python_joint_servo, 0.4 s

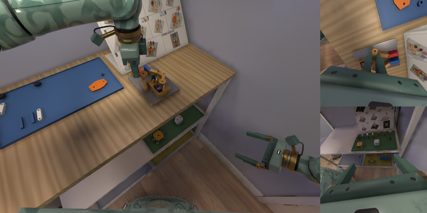R joints -29 57 8 107 134 -39 98, 381 -344 697, 55 65 -52, 77 -64 2, 110. L joints 111 23 -92 86 132 -111 15, 558 94 920, -1 0 -100, 99 10 -1, 12. Torso joints 213. Base. Camera 195 1 1234, 57 1 -82, 2 -100 0
right.servo_j([-0.499, 1.001, 0.141, 1.872, 2.335, -0.688, 1.715])
right.gripper.move(0.110)
left.servo_j([1.930, 0.403, -1.614, 1.509, 2.306, -1.932, 0.260])
left.gripper.move(0.012)
torso.move(0.213)
base.move(0.000, 0.000, 0.000)

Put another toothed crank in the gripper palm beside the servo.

right.servo_j([-0.500, 1.000, 0.141, 1.872, 2.336, -0.689, 1.715])
left.servo_j([1.862, 0.293, -1.577, 1.465, 2.239, -1.925, 0.106])
left.gripper.move(0.000)
